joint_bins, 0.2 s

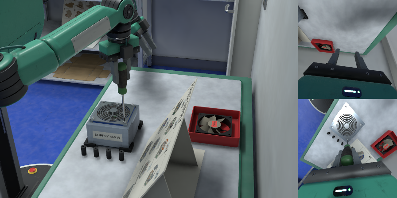R joints 92 43 -80 107 -86 100 -77, 555 -186 268, 1 0 -100, 62 79 1, 29. L joints 93 51 -97 128 54 -76 78, 563 183 202, 57 -5 -82, 8 100 0, 50. Torso joints 676. Base. Camera 859 -1146 795, -19 84 -52, 98 22 0

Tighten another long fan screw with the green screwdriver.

126 127 130 128 126 131 46 0 128 128 128 128 128 128 128 117 129 128 128 128
